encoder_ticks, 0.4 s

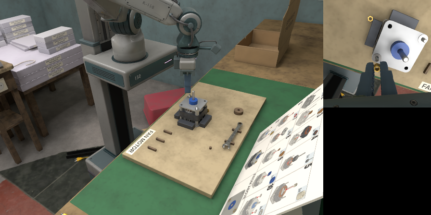R joints 71 55 79 126 -65 62 -169, 445 -89 119, 0 0 -100, 56 -83 0, 9. Torso joints 528. Camera 890 -704 545, -57 61 -55, 75 65 -5
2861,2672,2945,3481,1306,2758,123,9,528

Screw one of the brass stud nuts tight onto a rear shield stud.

2848,2678,2933,3480,1292,2748,134,0,528
